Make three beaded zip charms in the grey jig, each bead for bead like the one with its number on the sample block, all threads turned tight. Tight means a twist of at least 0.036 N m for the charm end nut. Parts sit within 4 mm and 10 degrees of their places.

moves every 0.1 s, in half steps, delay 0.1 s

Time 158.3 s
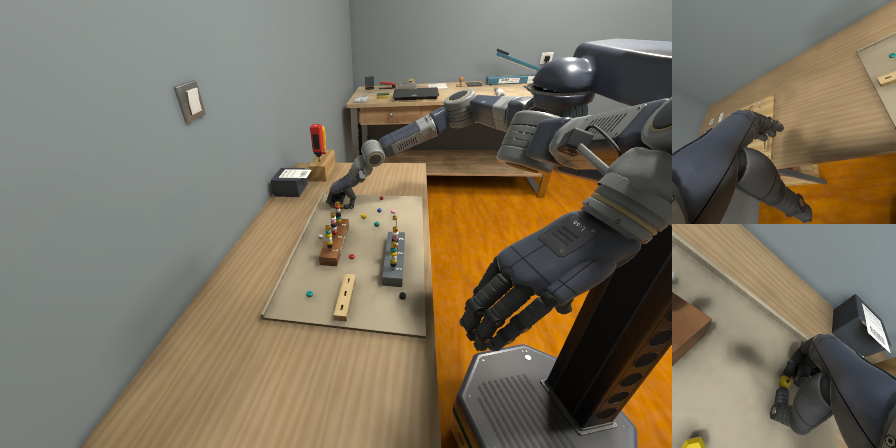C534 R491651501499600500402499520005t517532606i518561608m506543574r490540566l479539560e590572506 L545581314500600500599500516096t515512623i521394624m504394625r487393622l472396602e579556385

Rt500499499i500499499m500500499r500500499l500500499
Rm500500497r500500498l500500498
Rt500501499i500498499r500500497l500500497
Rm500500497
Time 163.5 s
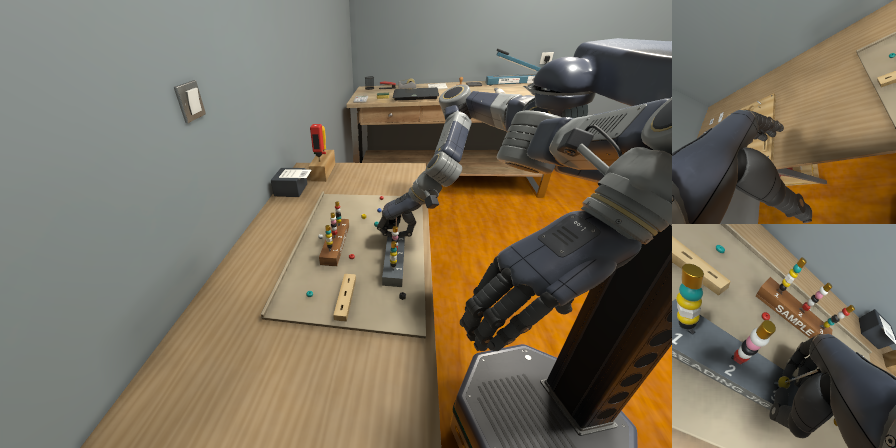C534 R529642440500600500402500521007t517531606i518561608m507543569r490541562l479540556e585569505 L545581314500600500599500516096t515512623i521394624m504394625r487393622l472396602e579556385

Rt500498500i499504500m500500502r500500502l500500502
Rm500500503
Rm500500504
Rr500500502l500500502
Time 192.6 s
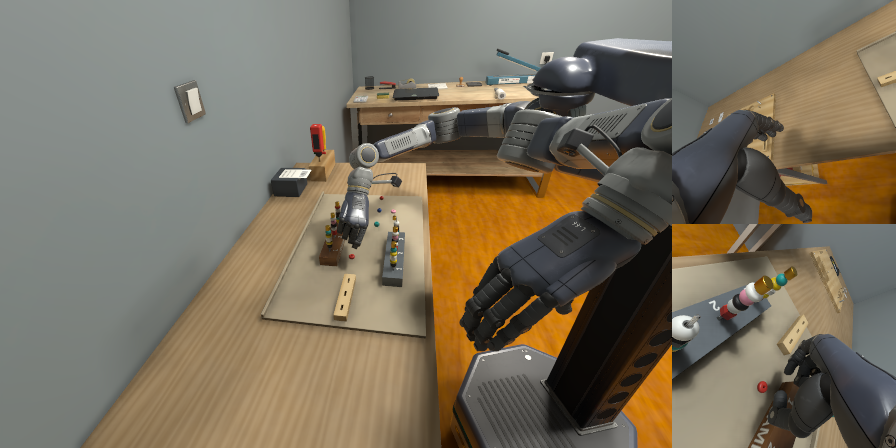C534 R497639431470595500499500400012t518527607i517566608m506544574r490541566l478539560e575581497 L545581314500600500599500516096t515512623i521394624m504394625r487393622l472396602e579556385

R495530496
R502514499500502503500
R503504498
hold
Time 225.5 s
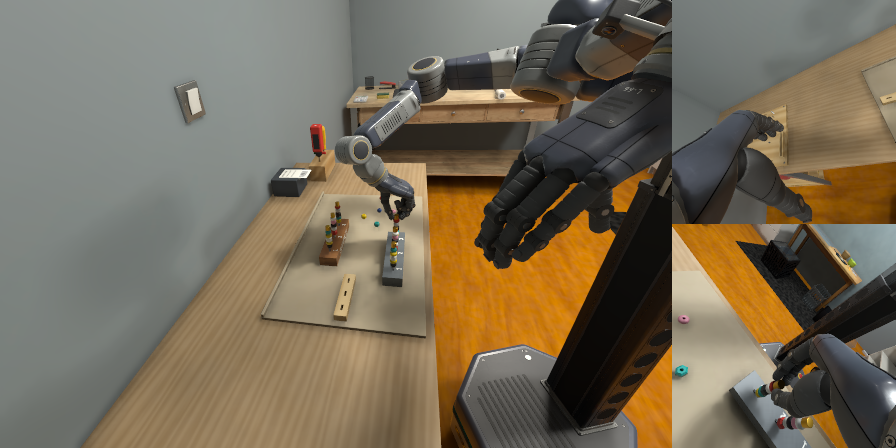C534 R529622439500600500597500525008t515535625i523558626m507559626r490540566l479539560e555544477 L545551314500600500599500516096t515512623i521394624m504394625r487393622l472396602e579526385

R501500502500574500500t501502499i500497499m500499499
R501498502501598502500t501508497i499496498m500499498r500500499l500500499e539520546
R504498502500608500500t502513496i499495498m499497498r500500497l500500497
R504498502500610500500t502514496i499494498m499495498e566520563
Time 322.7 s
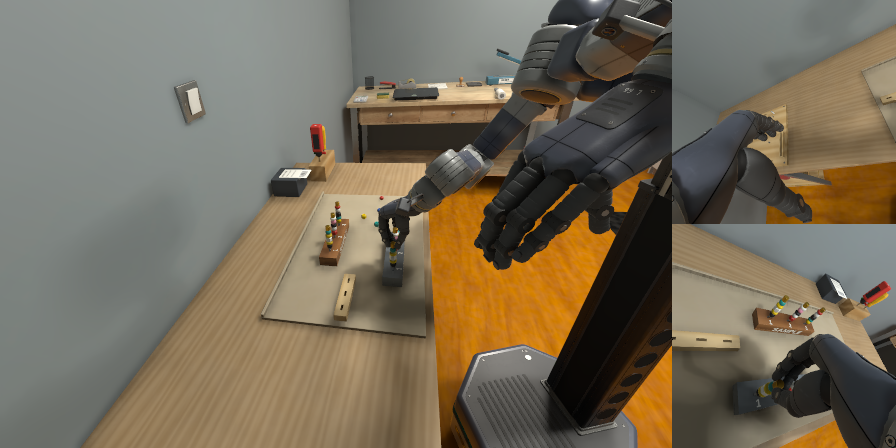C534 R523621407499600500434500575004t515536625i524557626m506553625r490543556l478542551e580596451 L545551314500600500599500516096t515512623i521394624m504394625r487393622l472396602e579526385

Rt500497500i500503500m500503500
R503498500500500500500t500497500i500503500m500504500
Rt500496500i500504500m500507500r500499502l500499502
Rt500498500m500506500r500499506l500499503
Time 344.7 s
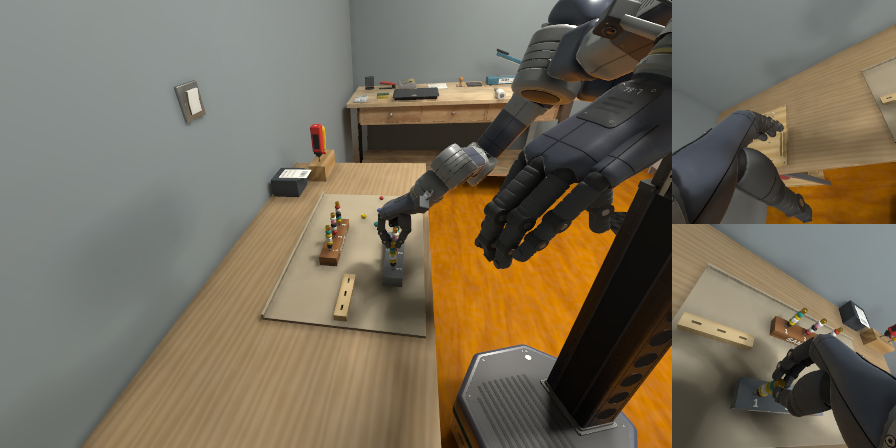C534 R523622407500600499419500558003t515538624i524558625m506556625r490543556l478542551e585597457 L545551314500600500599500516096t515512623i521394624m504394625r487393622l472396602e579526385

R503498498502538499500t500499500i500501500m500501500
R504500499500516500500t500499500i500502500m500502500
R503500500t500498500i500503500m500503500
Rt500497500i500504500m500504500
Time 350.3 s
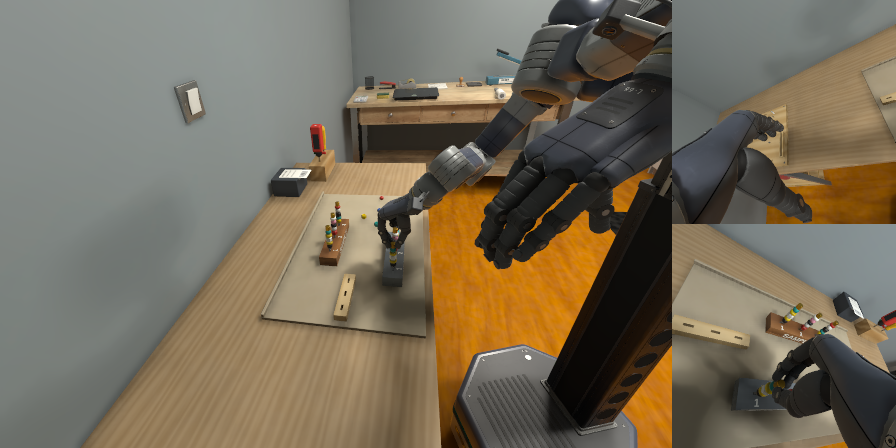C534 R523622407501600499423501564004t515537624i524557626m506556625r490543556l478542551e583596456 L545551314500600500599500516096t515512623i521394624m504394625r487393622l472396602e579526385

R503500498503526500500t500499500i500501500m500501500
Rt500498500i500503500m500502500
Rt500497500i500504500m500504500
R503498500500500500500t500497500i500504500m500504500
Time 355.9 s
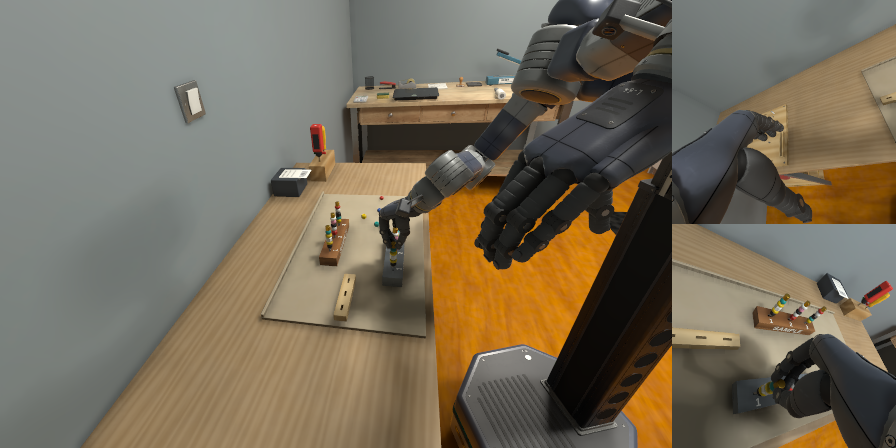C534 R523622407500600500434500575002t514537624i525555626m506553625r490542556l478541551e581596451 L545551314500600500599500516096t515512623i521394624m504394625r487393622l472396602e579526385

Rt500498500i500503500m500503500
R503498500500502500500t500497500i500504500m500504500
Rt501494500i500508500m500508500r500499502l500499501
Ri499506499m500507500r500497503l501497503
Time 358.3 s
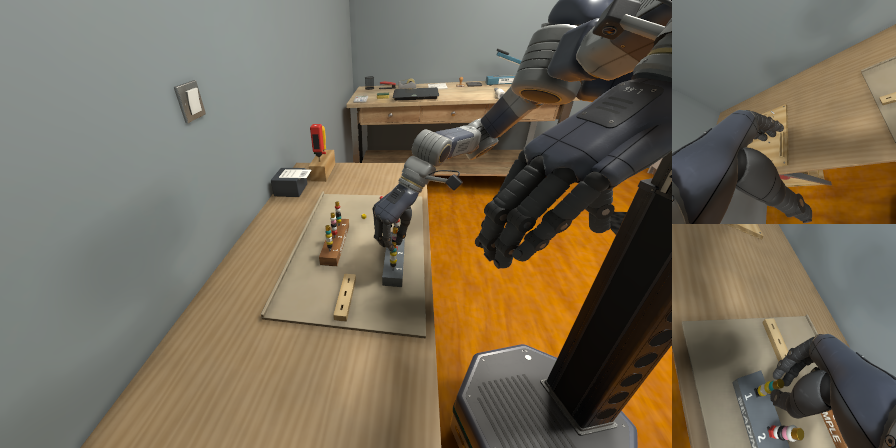C534 R523622408500600500413500451009t515534625i524559626m507558626r490540566l478539560e594588481 L545551314500600500599500516096t515512623i521394624m504394625r487393622l472396602e579526385

Rt500502500i500498500m500494500
Rt500505498i499496499m500498499
Rt501510496i498494498m499497498r500501498l501500498
Rt502515495i498493497m499496497r500500497
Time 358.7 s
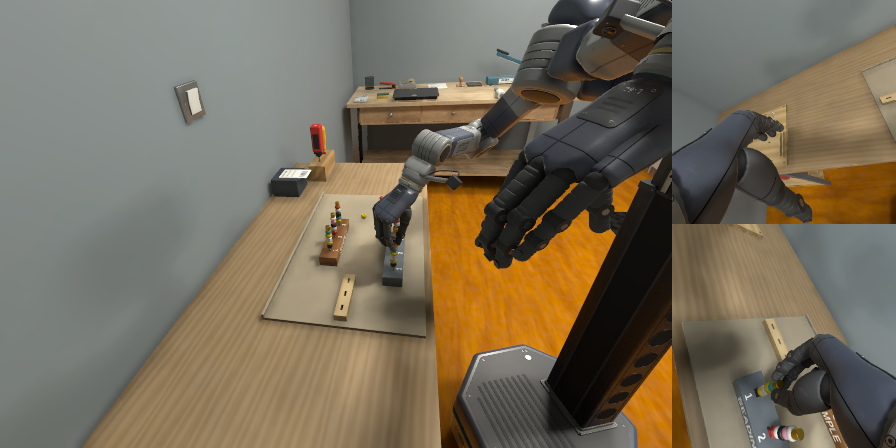C534 R523622408500600500413500451005t515535625i524557626m507554626r490540566l478539560e594588481 L545551314500600500599500516096t515512623i521394624m504394625r487393622l472396602e579526385

Rt502511497m500496498l501501497
R502498499500504500500m500497498r500500497
R503498498500520500500r500500497l501500497
R503498498500542500500t501511496r500500497l500500498
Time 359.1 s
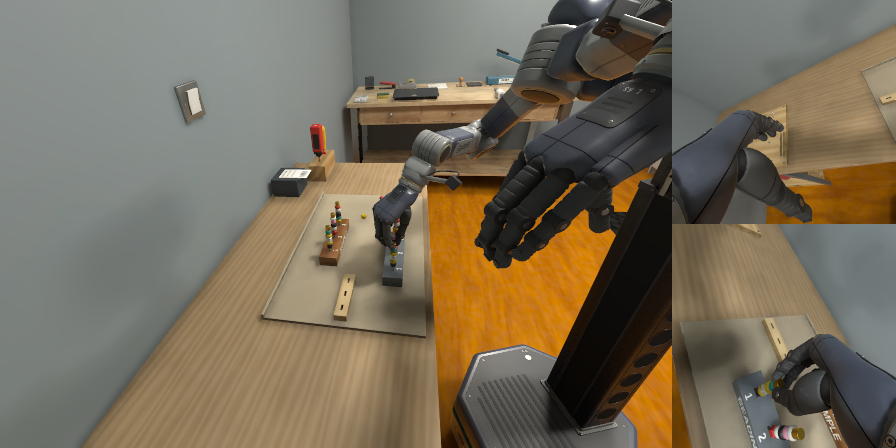C534 R523623408500600500411500454003t515537625i524557626m506554625r490540562l479540556e594589481 L545551314500600500599500516096t515512623i521394624m504394625r487393622l472396602e579526385

R503500498500564500500r500500497l500500498
R505500496501578502500i498492498m500496498r500500497l500500498e490534435
R505498496503584500500t503512496m500494497l500501498
R503498498502584499500t505513496i498492497r500501498l500501498
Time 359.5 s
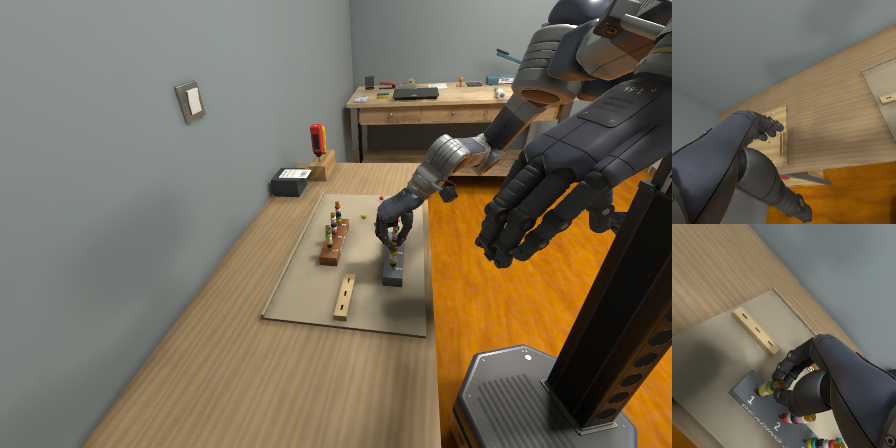C534 R524623408500600500400500503003t512538624i524556626m506555625r490540559l479540554e595596470 L545551314500600500599500516096t515512623i521394624m504394625r487393622l472396602e579526385

R503500498500584500500l500501498e451504436
R503500498501582502500r500501499
R503498498503568500500r499501499l500501499
R503498498500550500500
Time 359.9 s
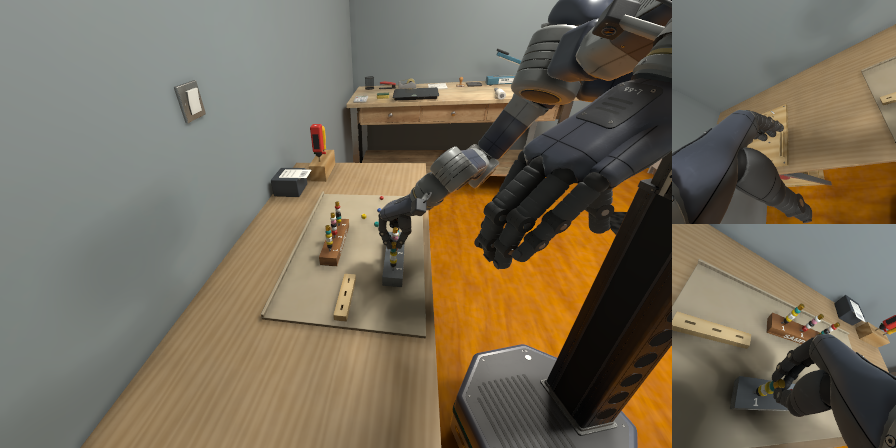C534 R524623408500600500420500561002t513538624i524556626m507554625r490541557l478541551e586598456 L545551314500600500599500516096t515512623i521394624m504394625r487393622l472396602e579526385

R502498499500532500500
R502498499500520500500t506513496r500501499
R502498499500510500500
hold
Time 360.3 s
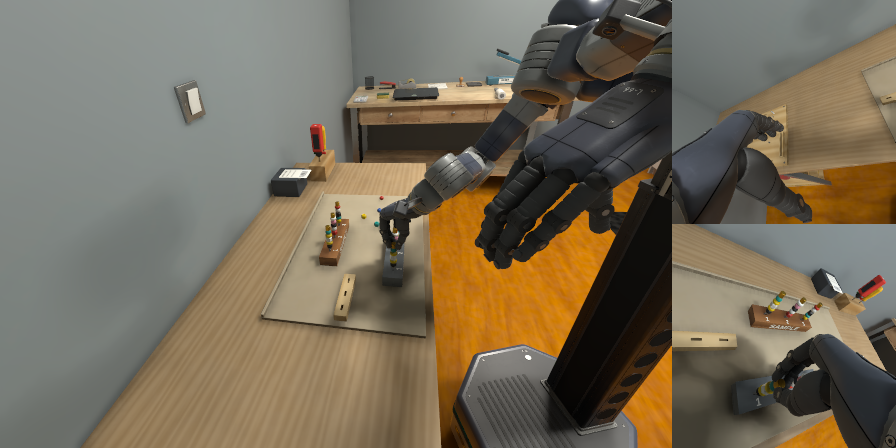C534 R524623407500600500436500577002t513538624i524556626m507554625r490542556l478542551e581597449 L545551314500600500599500516096t515512623i521394624m504394625r487393622l472396602e579526385

hold
Rt503507498i499496499m500497499
Rt500499500i500499500m500499500
Rt500498500i500502500m500502500
Rt500497500i500503500m500503500
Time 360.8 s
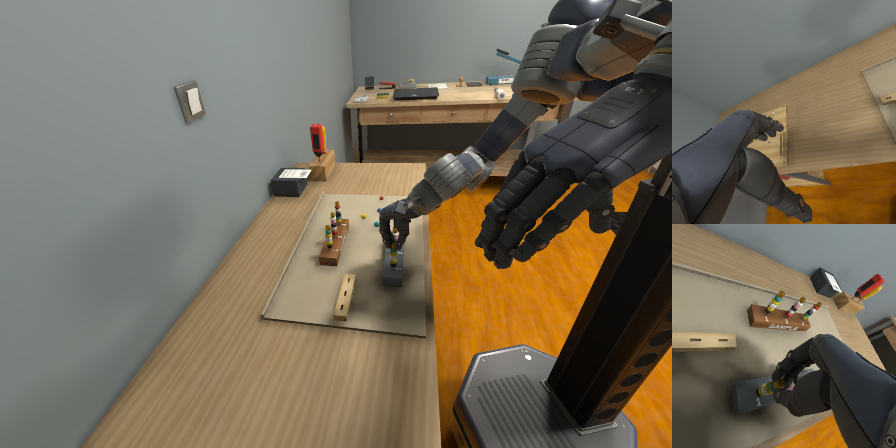C534 R524622407500600500436500577005t513536625i525557626m507555625r490542556l478542551e580596449 L545551314500600500599500516096t515512623i521394624m504394625r487393622l472396602e579526385

Rt501497500i500504500m500504500
Rt501494500i500507500m500508500r500499502l500499501
Rt501495500i499505500r500497503l500500503
Rt501497500r500499506l500499503
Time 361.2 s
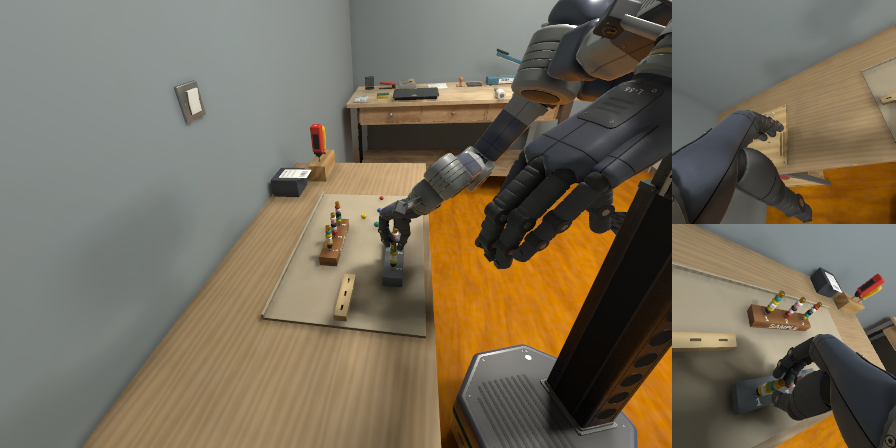C534 R524622407500600500436500577016t513531625i524563626m507561625r490542557l478541552e580596449 L545551314500600500599500516096t515512623i521394624m504394625r487393622l472396602e579526385

Rt501499500r500499504l501498506
Rr500500503
Rr500500502l500500503
Rt501500500r500500502l500500502
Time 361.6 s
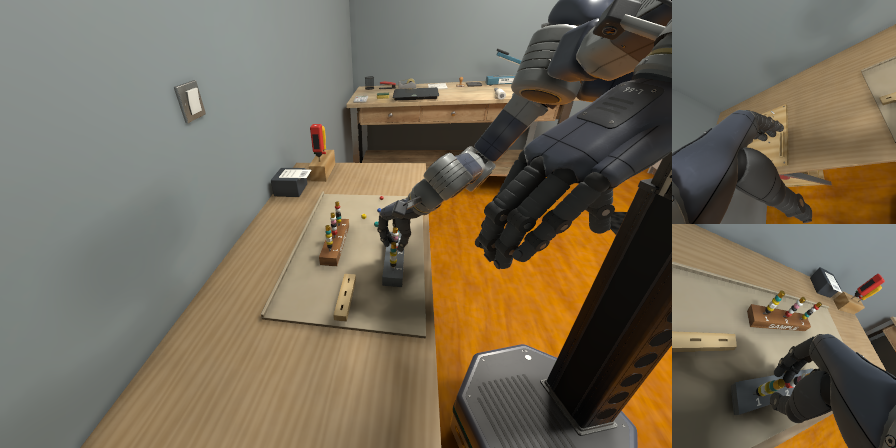C534 R524622407500600500436500577020t514530624i524564626m507564625r490540563l478539558e580596449 L545551314500600500599500516096t515512623i521394624m504394625r487393622l472396602e579526385

Rr500500502
Rr500500502
Rr500500502
R503498500500494500500
R503498500500482500500e506500518
R504498502500460500500
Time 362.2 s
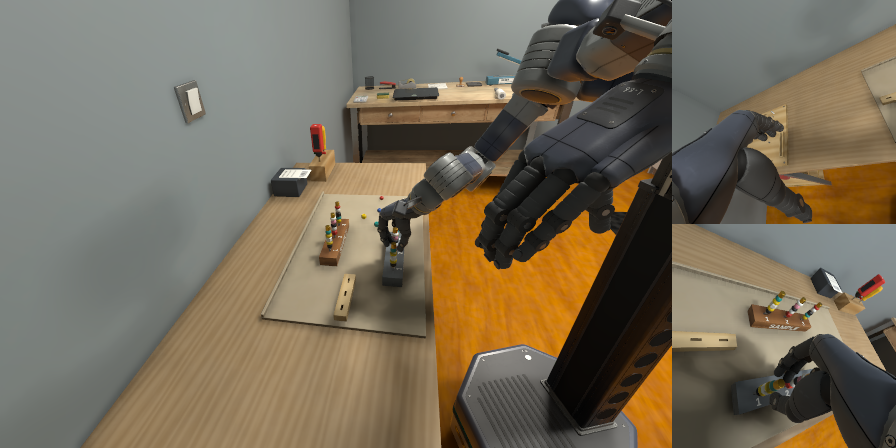C534 R524622407500600500435500576020t515530624i524564626m507564625r490540566l478539559e581597449 L545551314500600500599500516096t515512623i521394624m504394625r487393622l472396602e579526385

R502500503500432500500
R502500503498416501500e556508560
R501498502498412501500
R501498502500418500500
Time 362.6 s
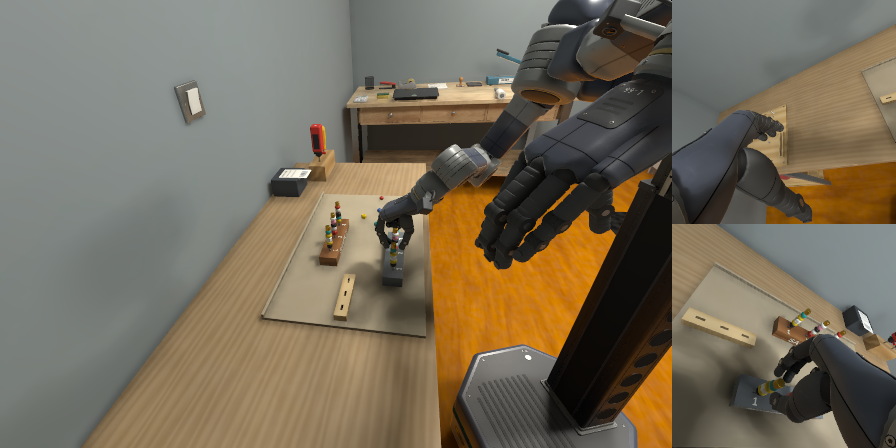C534 R524623408500600500411500546020t515530624i524565626m507564625r490540566l478539559e589598460 L545551314500600500599500516096t515512623i521394624m504394625r487393622l472396602e579526385

R501498502500428500500e527484554
R500498500500450500500
R502498499498478501500
hold
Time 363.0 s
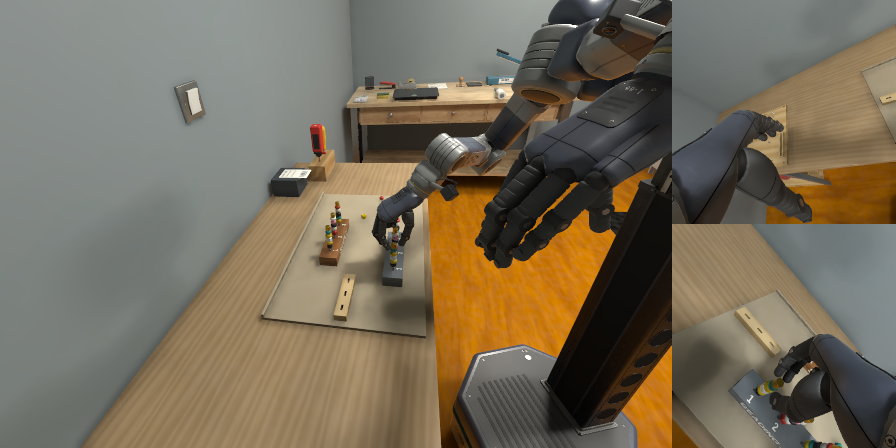C534 R524622408500600500401500487020t515530624i524565626m507564625r490540566l478539559e596596471 L545551314500600500599500516096t515512623i521394624m504394625r487393622l472396602e579526385

R503498500500500500500
Rt500505500i500493499m500495500
hold
Rt500505500i500494500m500495500
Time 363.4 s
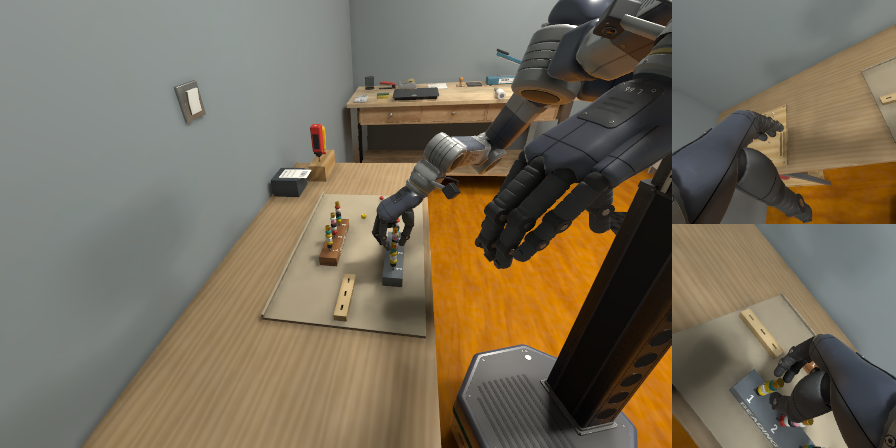C534 R524622408500600500401500485019t515530624i524564626m507564625r490540566l478539559e596596471 L545551314500600500599500516096t515512623i521394624m504394625r487393622l472396602e579526385

Rt500505500i500495500m500495500
Rt500505500i500495500m500495500
Rt500500499i500499500m500495500
Rt500504498i499498499m500499499
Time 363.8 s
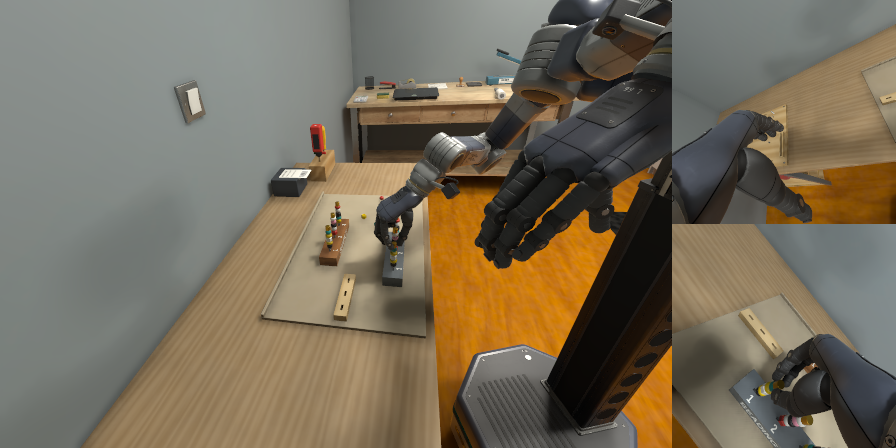C534 R524622408500600500401500485007t515535625i524557626m507557625r490540566l478539559e596596471 L545551314500600500599500516096t515512623i521394624m504394625r487393622l472396602e579526385

Rt501509497i499496498m499498498r500500499l501500499
Rt501512497i499495498m499498498r500500497l501500497
hold
R503498498500510500500t501509497i499494498r500500497
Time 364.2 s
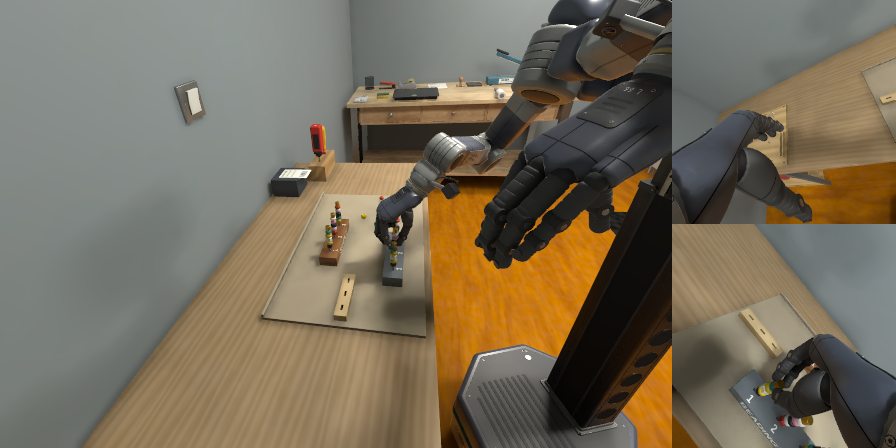C534 R524622408500600500401500485005t515537624i524557626m506556625r490540565l479539558e596596471 L545551314500600500599500516096t515512623i521394624m504394625r487393622l472396602e579526385

R503498498500530500500m500496498r500500497l501500498
R503500498500552500500l501501498
R503500498502570499500t502508498r500500497l500500498e467510447
R502500496502580499500t502509498r500500497l500500498
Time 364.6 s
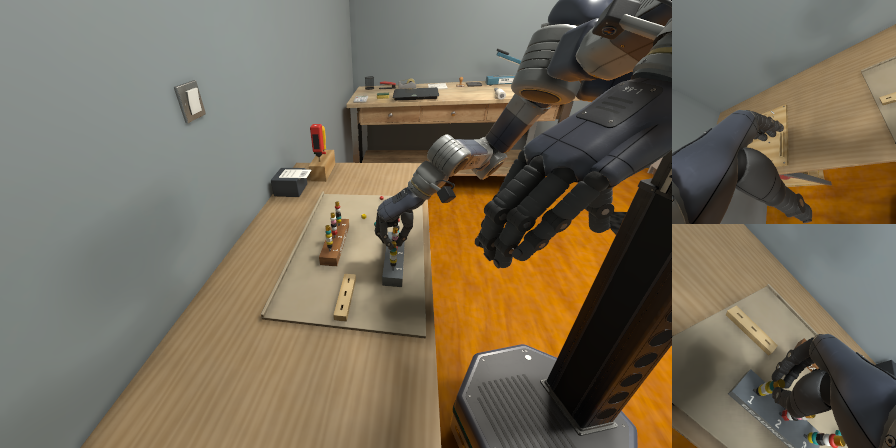C534 R524622408500600499400500501004t514537624i524556625m506556625r490540561l479539555e595598466 L545551315500600500599500516096t515512623i521394624m504394625r487393622l472396602e579526385

R502500496501582502500t503510497i498494498l500500498
R503498498501574502500t505511497i498494498m500495498r500501498l500501498e445490451
R503498498502556499500t505512496i498494498m500493497
R503498498500540500500t506511496r500501499l500501499
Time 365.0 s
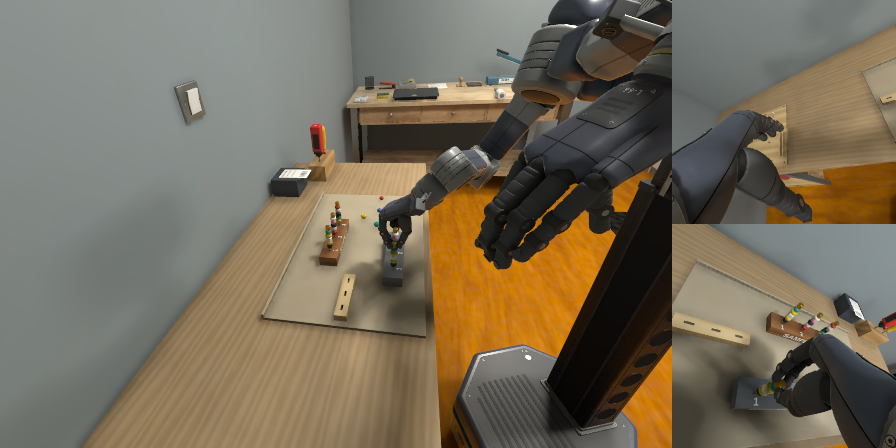C534 R524623408500600500421500562003t512538624i524555625m506557625r490540558l479540553e585598454 L545551314500600500599500516096t515512623i521394624m504394625r487393622l472396602e579526385

R503498498500526500500r500501499l500501499
R503498498500514500500
R503498500500506500500
R503498500m499491496r499501499
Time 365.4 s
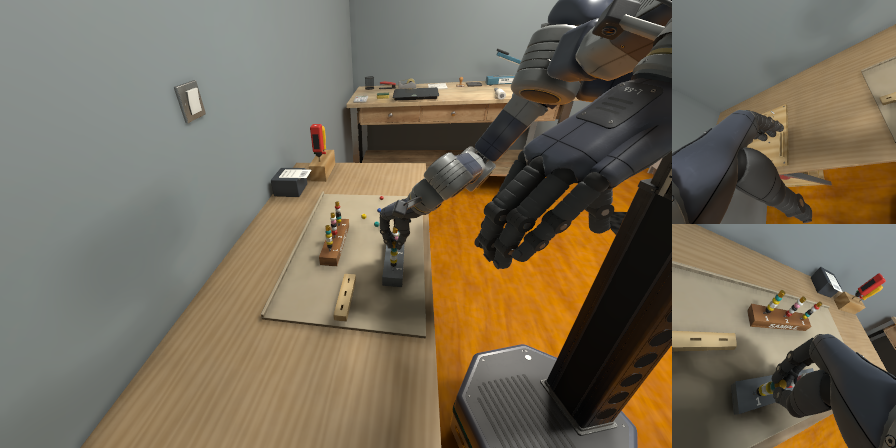C534 R524623407500600500437500577003t513538624i524554625m506558625r490541557l478541551e581597449 L545551314500600500599500516096t515512623i521394624m504394625r487393622l472396602e579526385

hold
hold
Rt502506498i499498499m500496498
Rt499500500i500499500m501500500r501500500
Rt500498500i500502500m501502500
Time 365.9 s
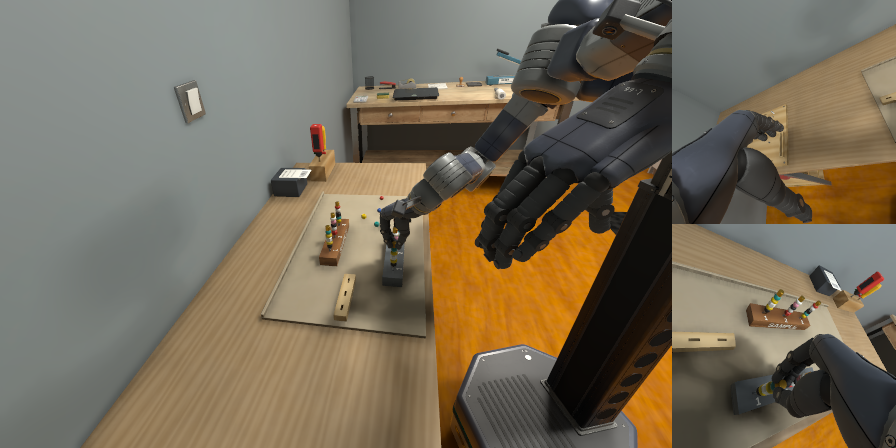C534 R524623408500600500437500578003t514538624i524554625m506558625r490542556l478541551e581596449 L545551314500600500599500516096t515512623i521394624m504394625r487393622l472396602e579526385

Rt500497500i500503500m500502500
Rt501497500i500505500m500503500
Rt501494500i500508500m500505500r499499502l500499501
Ri500508500r499499506l501497503
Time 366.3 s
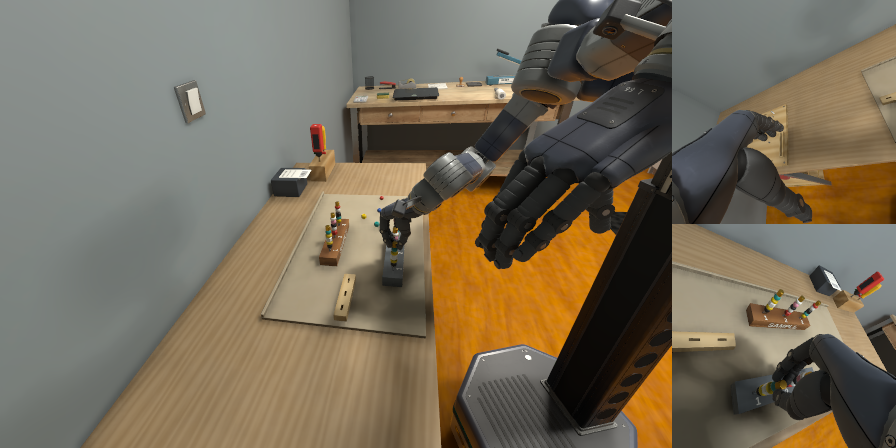C534 R524622407500600500437500578009t513535624i524557625m506561626r491542556l478541551e581596449 L545551314500600500599500516096t515512623i521394624m504394625r487393622l472396602e579526385

Rt501497500i500505500m500502499l500498505
Rl500499503
Rr500500502l500500502
Rr500500502l501500502
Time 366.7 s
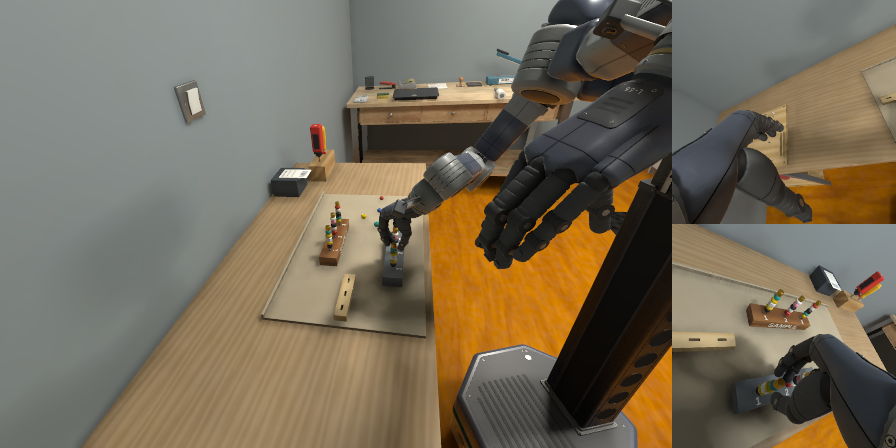C534 R524622407500600500437500578019t514530624i524564625m506564625r490541562l478539555e581596449 L545551314500600500599500516096t515512623i521394624m504394625r487393622l472396602e579526385

Rt501499500r500500502
Rr500500502
Rr500500502l500500502
hold
R500488497l500500502e511510482
R502472499500498500500e534524451
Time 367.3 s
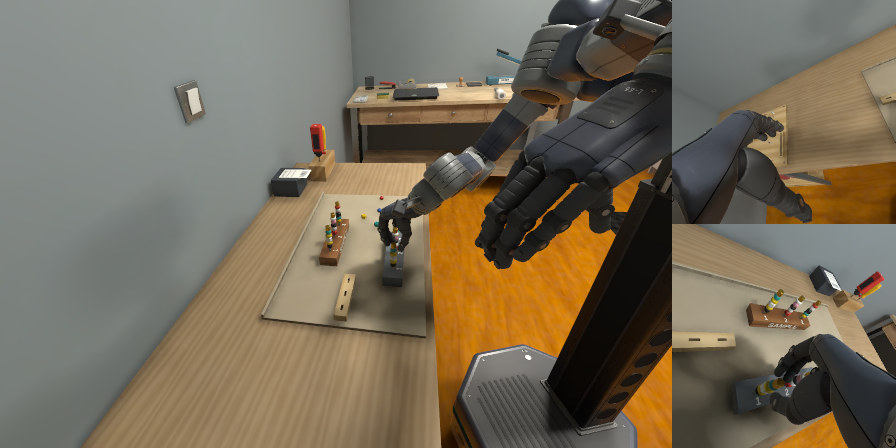C534 R524622408500600500437500578020t515529624i524564625m506564625r490541566l479539559e581596449 L545551314500600500599500516096t515512623i521394624m504394625r487393622l472396602e579526385

R504456509500494500500t500490500i500510500m500510500e548530440
R510440527501490502500t500487501i500514501m500513501e549524445
R512432541501486502500e537516456
R511434549500484500500t500494500i500505500e525508467
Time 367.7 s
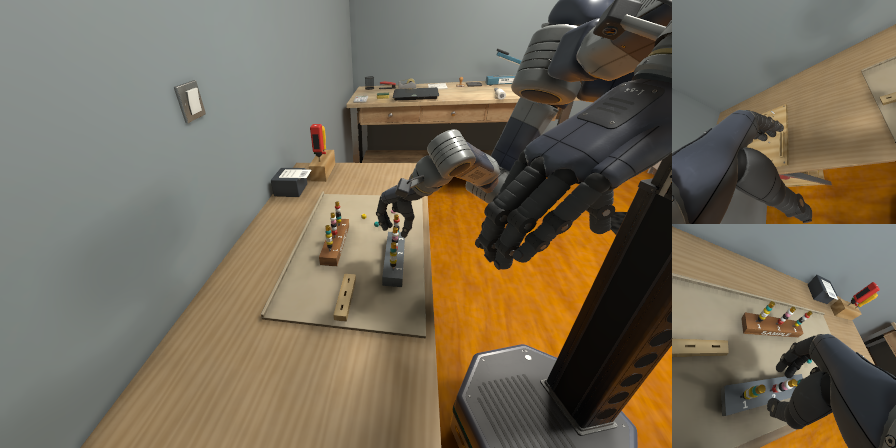C534 R525611411500600500433500574040t515520624i524575626m506574625r490541566l479539560e590602438 L545551314500600500599500516096t515512623i521394624m504394625r487393622l472396602e579526385

R510442547500486500500m500502500e516504474
R509456540501490502500e508500477
R508472529501494502500e505502486
R506490515
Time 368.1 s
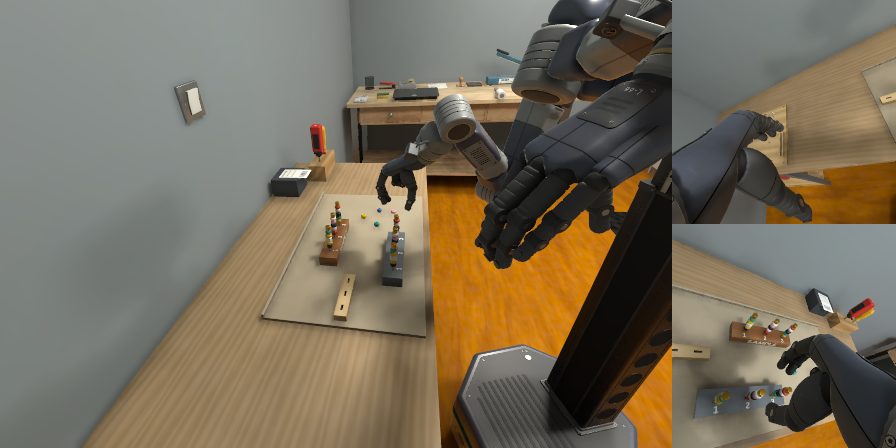C534 R526601420500600499426500568046t515516624i524577625m506578626r490541566l479539560e594603432 L545551314500600500599500516096t515512623i521394624m504394625r487393622l472396602e579526385

R503500508502498499500
R502502503
R503500500500500500500
hold
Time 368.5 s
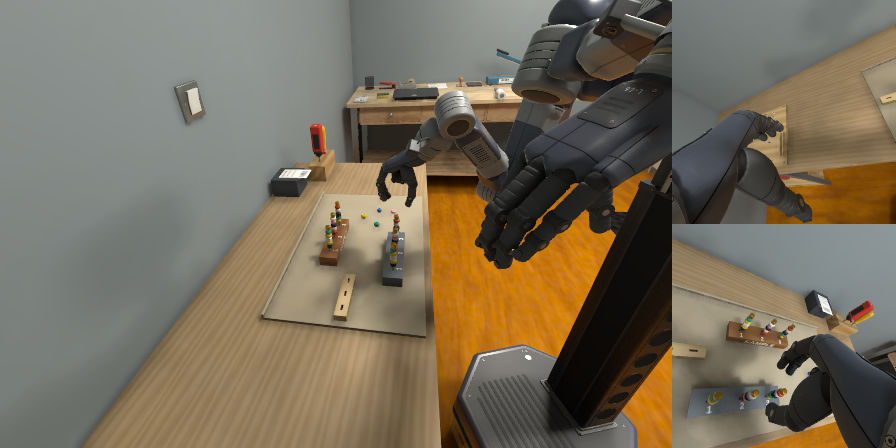C534 R527600422500600500425500566046t515516624i524577625m506578626r490541566l479539560e595604431 L545551314500600500599500516096t515512623i521394624m504394625r487393622l472396602e579526385

hold
hold
hold
hold
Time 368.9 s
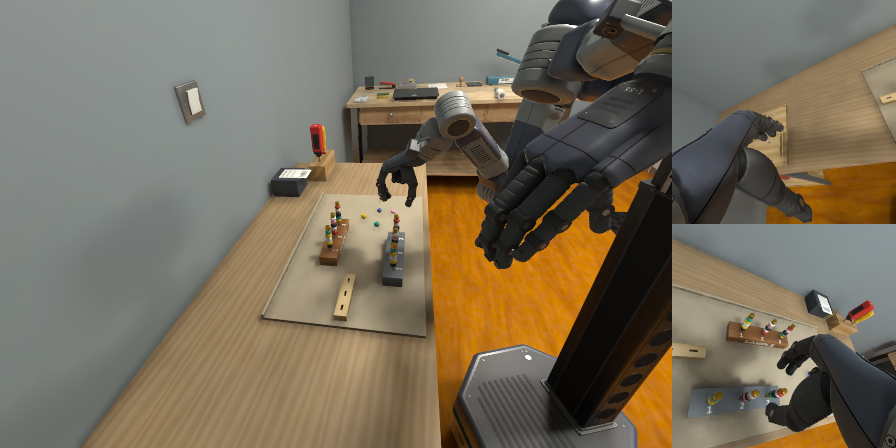C534 R527600422500600500425500566046t515516624i524577625m506578626r490541566l479539560e595604431 L545551314500600500599500516096t515512623i521394624m504394625r487393622l472396602e579526385

hold
hold
hold
hold
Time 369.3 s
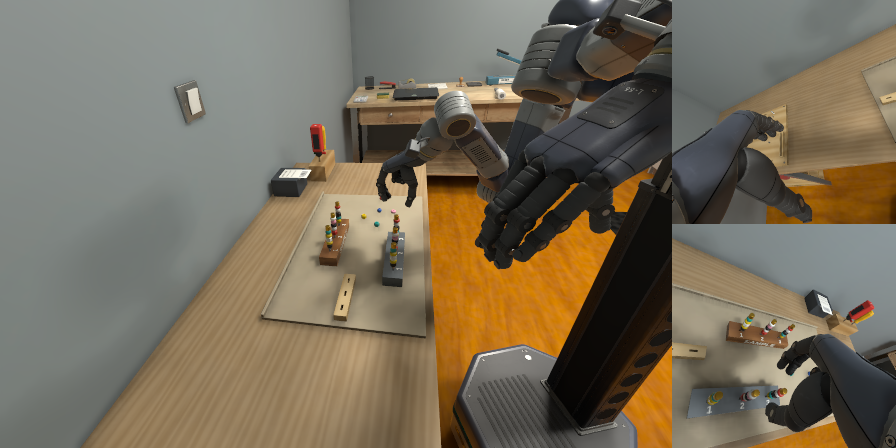C534 R527600422500600500425500566046t515516624i524577625m506578626r490541566l479539560e595604431 L545551314500600500599500516096t515512623i521394624m504394625r487393622l472396602e579526385

done
